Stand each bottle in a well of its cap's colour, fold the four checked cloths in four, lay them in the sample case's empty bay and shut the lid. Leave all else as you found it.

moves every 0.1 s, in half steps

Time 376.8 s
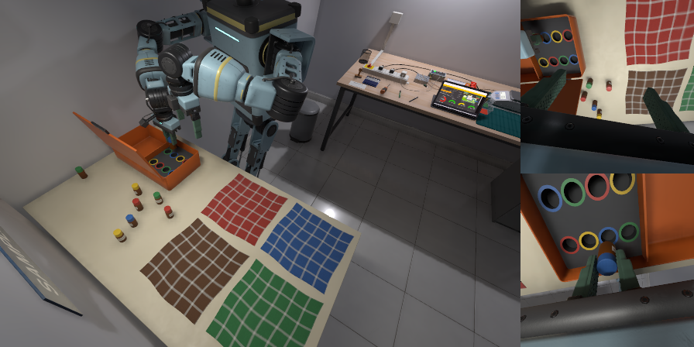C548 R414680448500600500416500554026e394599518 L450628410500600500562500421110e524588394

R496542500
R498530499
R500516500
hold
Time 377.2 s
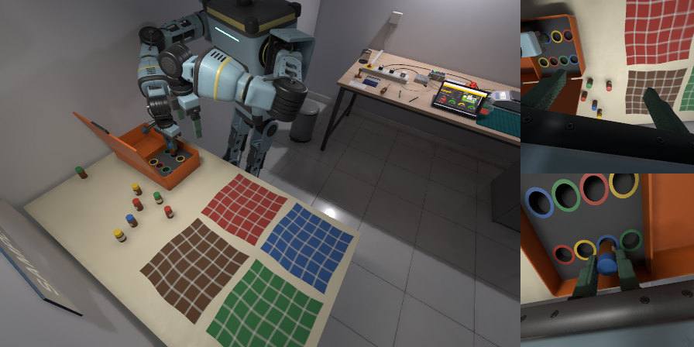C548 R414687448500600500416500554026e395603517 L450628410500600500562500421110e524588394

hold
hold
R500502500
R499506502
R499510502
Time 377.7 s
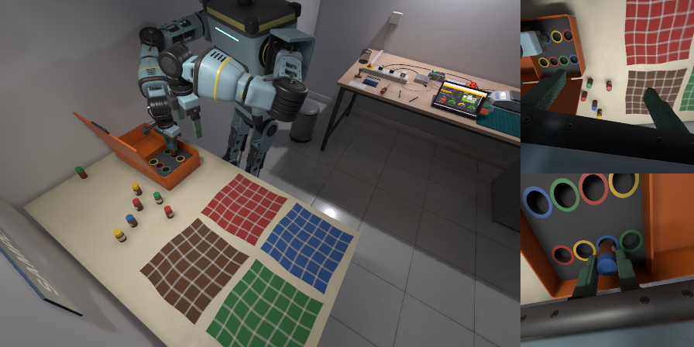C548 R414688448500600500416500554026e395604517 L450628410500600500562500421110e524588394

R499512502
R500512500
R501510498
R500510500
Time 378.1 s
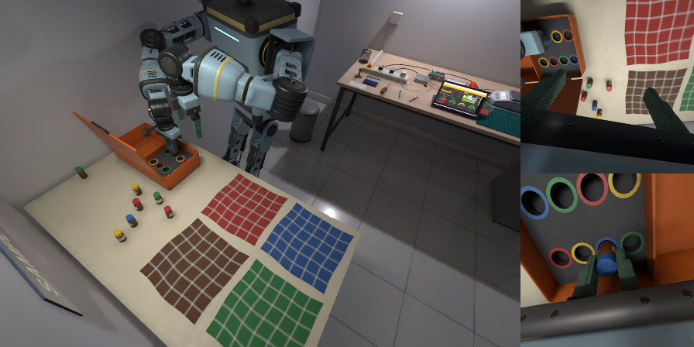C548 R414691448500600500416500554026e395605517 L450628410500600500562500421110e524588394

R500512500
R500512500e505500496
R500510500
R500510500
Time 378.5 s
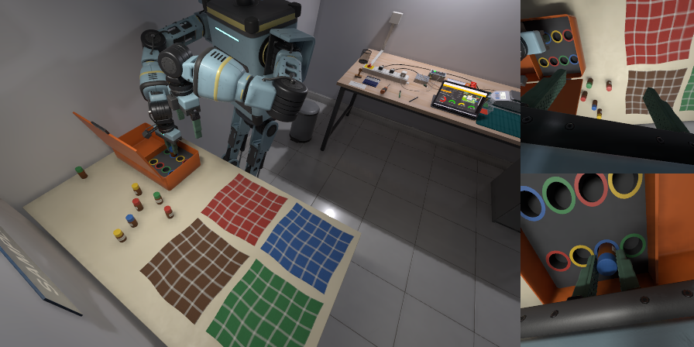C548 R413693448500600500416500555026e396606517 L450628410500600500562500421110e524588394

R502512501
R500510500
R500506500
hold
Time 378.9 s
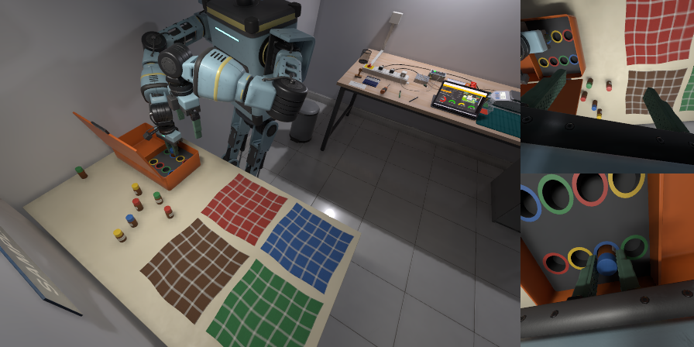C548 R414695449500600500416500555026e397608517 L450628410500600500562500421110e524588394

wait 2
R500502500
R500504500
R500506500
R500506500
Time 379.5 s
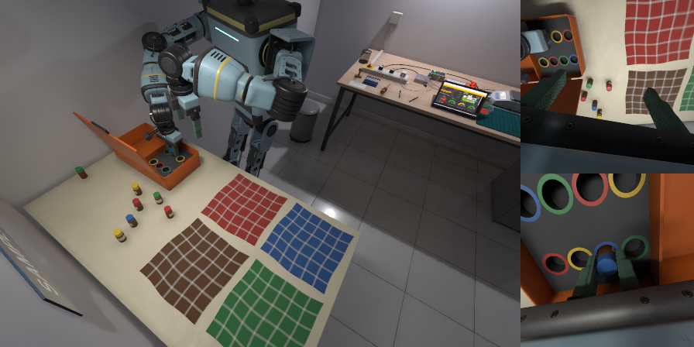C548 R414695449500600500416500555026e397608517 L450628410500600500562500421110e524588394

R500500500
hold
hold
hold
hold
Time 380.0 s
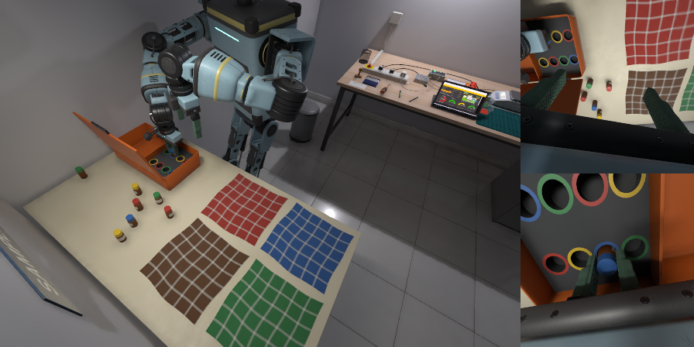C548 R414695449500600500416500555026e397608517 L450628410500600500562500421110e524588394

hold
R500498500500500500514
hold
hold
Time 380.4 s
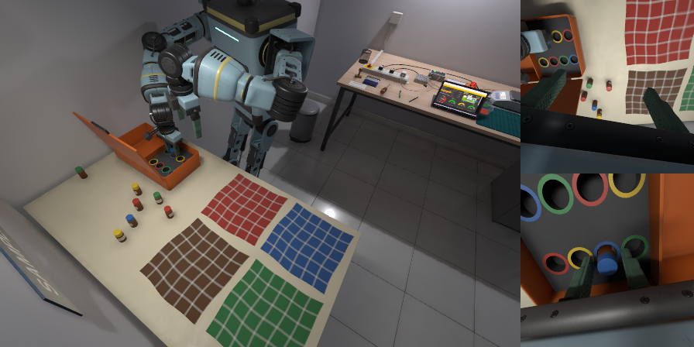C548 R414695449500600500416500555040e397608517 L450628410500600500562500421110e524588394

hold
R500496500
R500480500
R500460500
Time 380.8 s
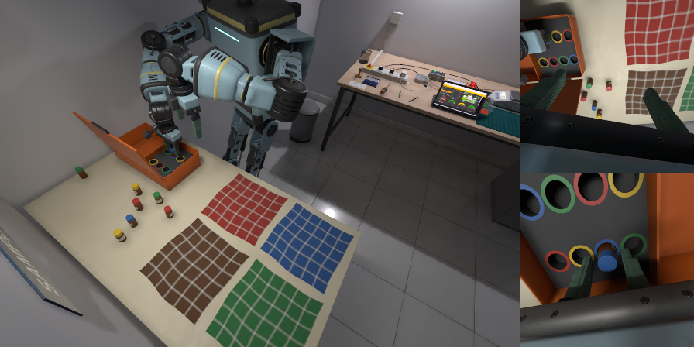C548 R414692449500600500416500554040e396607517 L450628410500600500562500421110e524588394

R498440499500502500500
R499426497498506503503
R500418493493516508500e489438507
R503416490487524511504e494432506
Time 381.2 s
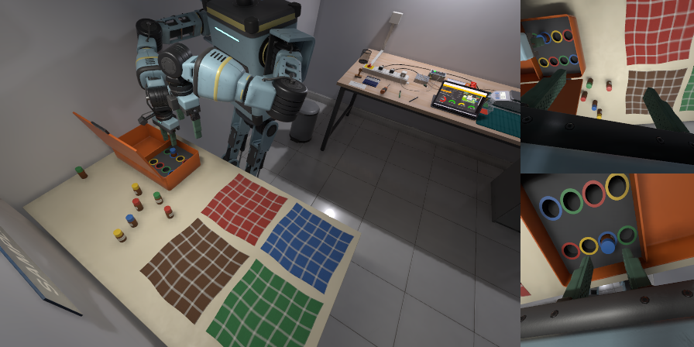C548 R414676448496600496421499561045e393597518 L450628410500600500562500421110e524588394

R504414486486528512500e499434506
R502414485486528512500e504438505
R499424490488530512500e506444501
R493424491490530513500e511444502
